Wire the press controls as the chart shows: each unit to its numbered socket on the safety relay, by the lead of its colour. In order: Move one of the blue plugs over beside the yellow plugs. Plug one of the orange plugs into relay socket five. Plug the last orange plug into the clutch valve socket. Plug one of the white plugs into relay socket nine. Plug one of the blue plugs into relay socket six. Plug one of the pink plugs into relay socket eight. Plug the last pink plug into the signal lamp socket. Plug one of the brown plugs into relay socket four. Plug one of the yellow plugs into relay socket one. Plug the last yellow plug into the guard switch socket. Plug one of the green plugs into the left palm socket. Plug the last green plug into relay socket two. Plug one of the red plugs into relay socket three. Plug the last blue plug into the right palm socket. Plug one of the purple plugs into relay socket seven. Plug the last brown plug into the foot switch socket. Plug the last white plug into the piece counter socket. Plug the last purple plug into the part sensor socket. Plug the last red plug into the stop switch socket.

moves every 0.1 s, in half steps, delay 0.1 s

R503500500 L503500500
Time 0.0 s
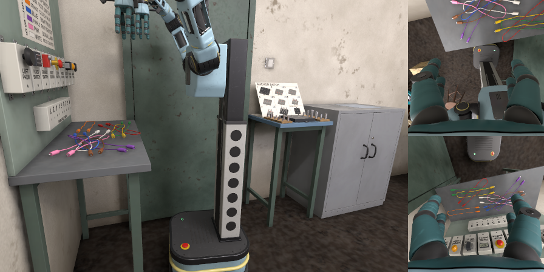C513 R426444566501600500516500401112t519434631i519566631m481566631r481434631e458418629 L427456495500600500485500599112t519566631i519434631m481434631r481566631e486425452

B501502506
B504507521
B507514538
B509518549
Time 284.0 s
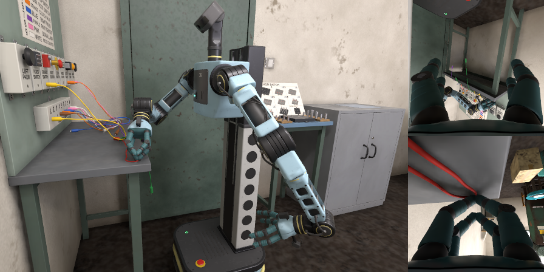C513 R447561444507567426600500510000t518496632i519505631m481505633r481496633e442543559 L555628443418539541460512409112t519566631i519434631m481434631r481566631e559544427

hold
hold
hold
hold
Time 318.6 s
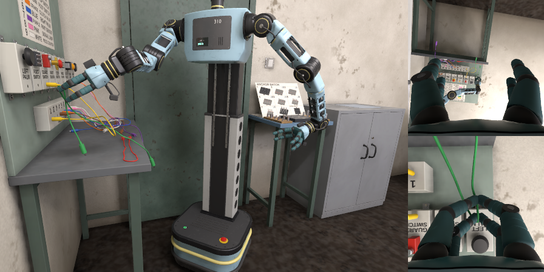C513 R397511437418550471533500406000t518499630i519508630m481509631r481499631e444475529 L604569535413539471536513408112t519566631i519434631m481434631r481566631e617484526

hold
hold
hold
hold
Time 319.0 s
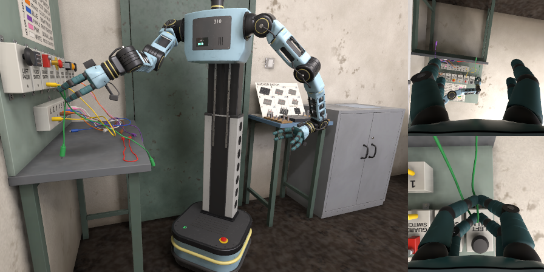C513 R397511437418550471533500406000t518499630i519508630m481509631r481499631e444475529 L604569535413539471536513408112t519566631i519434631m481434631r481566631e617484526

hold
hold
hold
hold
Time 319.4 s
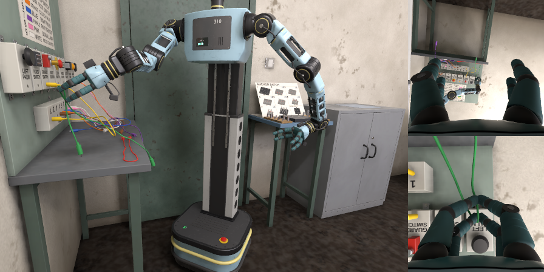C513 R397511437418550471533500406000t518499630i519508630m481509631r481499631e444475529 L604569535413539471536513408112t519566631i519434631m481434631r481566631e617484526

hold
hold
hold
hold
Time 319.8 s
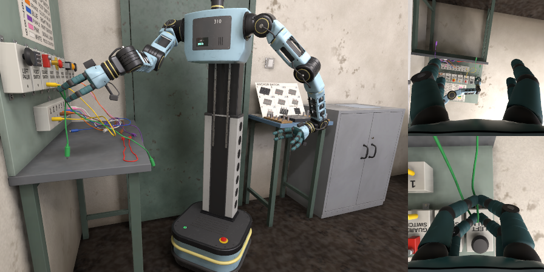C513 R397511437418550471533500406000t518499630i519508630m481509631r481499631e444475529 L604569535413539471536513408112t519566631i519434631m481434631r481566631e617484526

hold
hold
hold
hold
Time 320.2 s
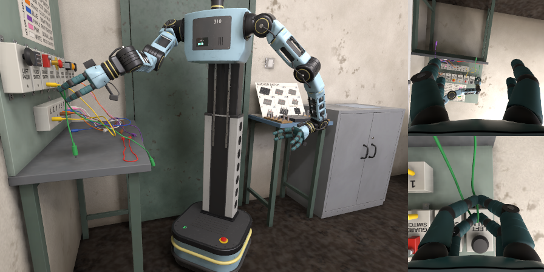C513 R397511437418550471533500406000t518499630i519508630m481509631r481499631e444475529 L604569535413539471536513408112t519566631i519434631m481434631r481566631e617484526

hold
hold
hold
hold
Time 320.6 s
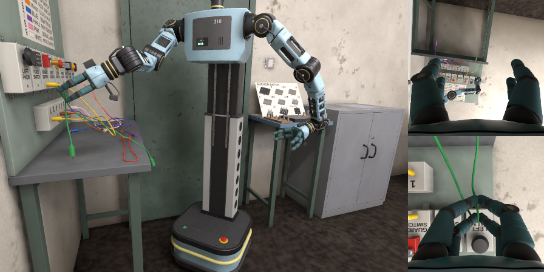C513 R397511437418550471533500406000t518499630i519508630m481509631r481499631e444475529 L604569535413539471536513408112t519566631i519434631m481434631r481566631e617484526

hold
hold
hold
hold
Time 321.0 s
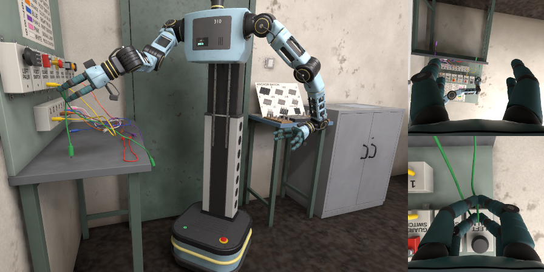C513 R397511437418550471533500406000t518499630i519508630m481509631r481499631e444475529 L604569535413539471536513408112t519566631i519434631m481434631r481566631e617484526

hold
hold
hold
hold
